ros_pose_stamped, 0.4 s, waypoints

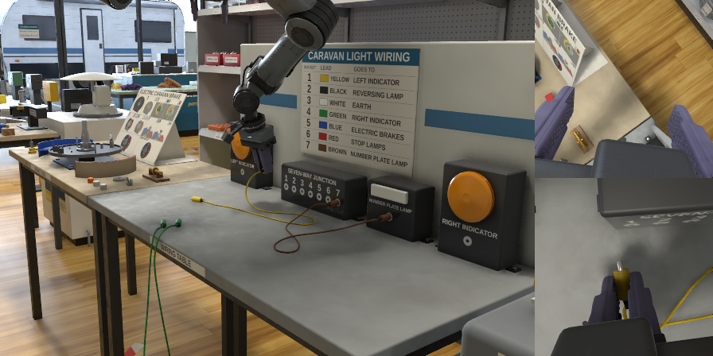R 435 -224 907, 31 -12 -94, -37 -93 0, 13. L 777 151 1337, 46 22 -86, 28 -96 -10, 94. Base. Camera -988 -899 1229, 88 41 -22, 43 -90 1
right_pose: {position: {x: 0.4348, y: -0.2244, z: 0.9072}, orientation: {x: 0.968, y: -0.187, z: 0.164, w: 0.031}}
right_gripper: {position: 0.0135}
left_pose: {position: {x: 0.7767, y: 0.1507, z: 1.3374}, orientation: {x: -0.957, y: -0.124, z: -0.250, w: 0.083}}
left_gripper: {position: 0.0940}
base: {forward: 0.0000, left: 0.0000, turn_left: 0.000}

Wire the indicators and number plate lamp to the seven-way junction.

right_pose: {position: {x: 0.4469, y: -0.2421, z: 0.9046}, orientation: {x: 0.956, y: -0.243, z: 0.162, w: 0.041}}
right_gripper: {position: 0.0001}
left_pose: {position: {x: 0.7760, y: 0.1498, z: 1.3369}, orientation: {x: -0.957, y: -0.124, z: -0.250, w: 0.083}}
base: {forward: 0.0001, left: 0.0001, turn_left: 0.000}
